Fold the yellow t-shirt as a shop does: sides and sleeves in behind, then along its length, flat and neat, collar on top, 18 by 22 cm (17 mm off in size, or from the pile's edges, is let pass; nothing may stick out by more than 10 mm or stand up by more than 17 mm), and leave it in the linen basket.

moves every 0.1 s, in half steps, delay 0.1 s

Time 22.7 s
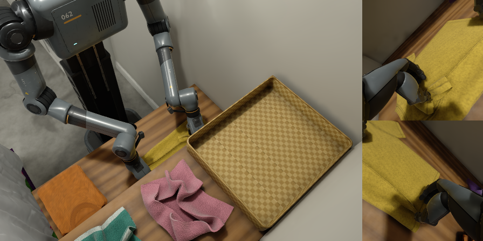C560 R465798356481597518568526432035t517521624i526573625m506572625r485572621e377724397 L522800398500600501453499588034t517478624i526428625m506428624r485428621e480723498

R511492488490500490500 L504502491495502496500
R512492487491500491500 L508502489497502498500
R512490487493500493500 L509500487
R511490488493500493500 L508500486496500499500
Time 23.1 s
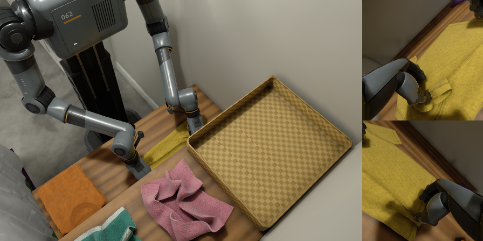C560 R468797354487598513570518430036t517521624i526573625m506573625r485573621e376724398 L523801396501600498454503589034t517478624i526428625m506428624r485428621e480723497

R510488490491500491500 L507498483
R510488490493500493500 L507498483497502498500
R510488490493500493500 L510498483
R508490489494500495500t500499500i500501500m500501500r500501500 L510502483498502499500
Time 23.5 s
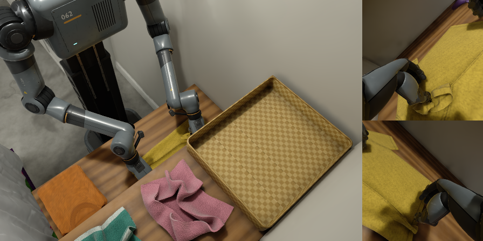C560 R471794351494600507570509430036t517521624i526573625m506573625r485573621e375724398 L525801392503600495455505589034t517478624i526428625m506428624r485428621e482723494

R507490490494500495500 L510500480497502498500
R509490491495500494500 L508500481
R507490493495500494500 L509498484498500499500
R506490492495500494500 L508498486497500500500
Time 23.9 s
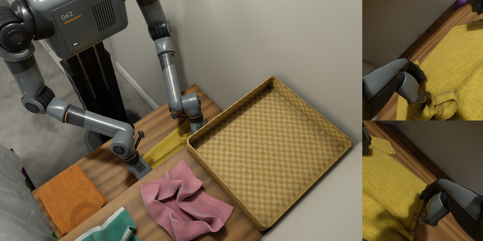C560 R472792349497600503571504430037t517520624i526574625m506574625r485574621e375724398 L527801388503600494456507590034t517478624i526428625m506428624r485428621e483723491

R505492494495502496500 L507500487497500500500
R504494495497502498500 L507500487498500499500
hold
hold
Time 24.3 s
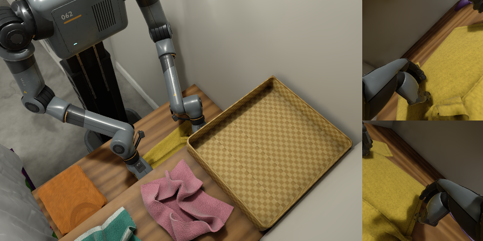C560 R473791348500600500570500429038t517520624i526574625m506574625r485574621e375725399 L529800386504600493456508589034t517478624i526428625m506428624r485428621e484723488

R500500500
L498498499
hold
hold
R494500501 L501492506
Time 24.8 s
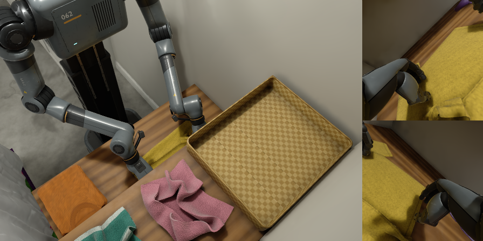C560 R473791348500600500570500429038t517520624i526574625m506574625r485574621e375725399 L528800385504600493456508589034t517478624i526428625m506428624r485428621e484723488

R488500503r500499500 L502482511503496502500
R481500506 L500474517505494504500e505498521
R477498508t500501500 L500468520506492502500e505496524
R471500509i500499500m500499500 L500466527508490503500e500498524
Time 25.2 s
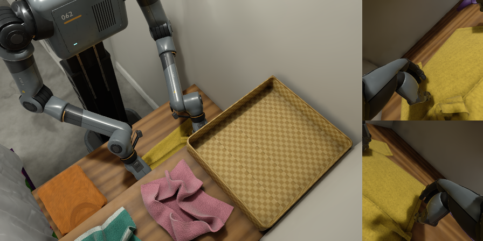C560 R471791348500600500570500429038t517520624i526574625m506574625r485574621e373725400 L528796388503600495453506588034t517478624i526428625m506428624r485428621e484723491

R469500509m500498500r500499500 L499466532508488506500
R466500510t500504500i500498500 L498474538506490505500
R463498510t500501500r500499500 L496478544503492502500
R462500512t500504500m500499500 L494482550503492500500
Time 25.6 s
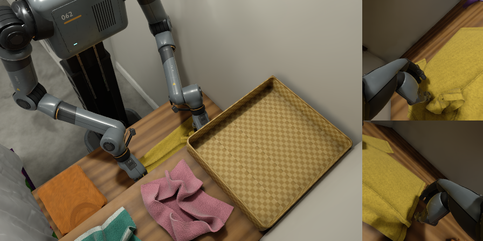C560 R463790351500600500570500429033t517523624i526572625m506572625r485573621e365724403 L528789397500600500446500584034t517478624i526428625m506428624r485428621e482722499

R462502512t500500499i500501500r500499500 L493482554501492498500
R462500512t500499500i500499500 L490484555500492500500
R463500510t500499500m500499500r500499500e463490508 L489488556500492500500
R463500510 L490490555500492500500
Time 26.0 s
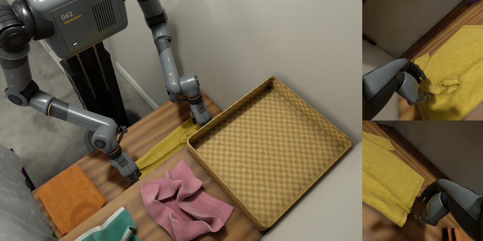C560 R454791353500600500570500429032t517522623i526571625m506571625r485572621e357722406 L526786409500600500440500580034t517478624i526428625m506428624r485428621e476721509

R467500511t500501500i500499500m500499500r500499500 L490492552500494500500
R471500509t500504500i500498500m500499500 L489496549500494500500
R475500507t500501500i500499500r500499500 L492498546
R481500506 L493498537502496501500
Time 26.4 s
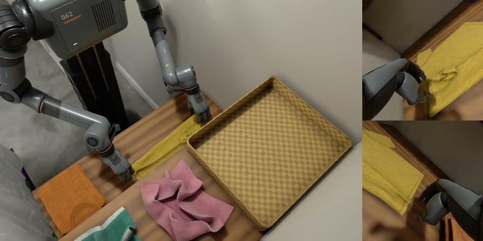C560 R448791355500600500570500429029t517525623i526570624m506570625r485571621e352720408 L524784419500600500437501578034t517478624i526428625m506428624r485428621e471718518

R488500503 L493500527
R492502501 L497500515500498500500
hold
hold
